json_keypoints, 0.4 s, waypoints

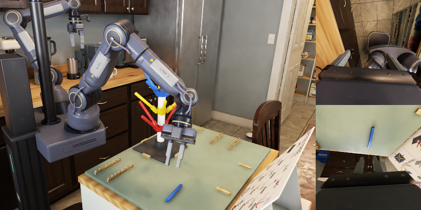R 122 -671 125, -49 -25 -84, 46 -89 -1, 26. L 250 250 407, 0 0 -100, 0 -100 0, 110. Base. Camera -404 -1168 580, 64 70 -33, 74 -67 2
{"right": {"points": [180.5, -641.6, 225.2, 111.6, -650.7, 124.7, 132.8, -691.3, 124.3]}, "left": {"points": [250.2, 250.0, 527.3, 250.1, 185.1, 407.2, 250.1, 315.1, 407.3]}, "base": [0.0, 0.0, 0.000]}

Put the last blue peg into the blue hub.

{"right": {"points": [213.3, -662.0, 166.6, 140.2, -657.1, 68.9, 152.0, -701.4, 68.6]}, "left": {"points": [250.7, 249.3, 527.4, 250.5, 184.5, 407.4, 250.5, 314.5, 407.5]}, "base": [-0.1, 0.0, 0.000]}
